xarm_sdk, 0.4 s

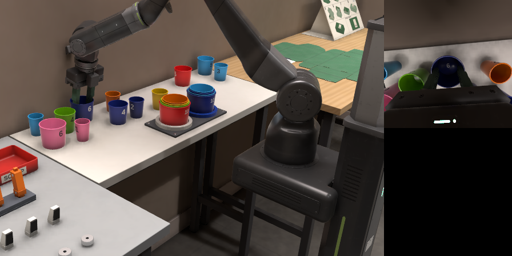R 661 243 857, 16 0 -99, 0 -100 0, 43. Base. Camera -489 1200 1478, 54 -72 -42, -78 -62 6
arm.set_servo_cartesian([660.5, 243.5, 857.2, -179.9, -9.0, 0.2])
arm.set_gripper_position(336)
base.move(0.0, 0.0, 0.0)

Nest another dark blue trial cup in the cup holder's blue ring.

arm.set_servo_cartesian([657.8, 240.1, 880.1, -180.0, -9.0, 0.2])
arm.set_gripper_position(362)
base.move(0.1, 0.0, 0.0)
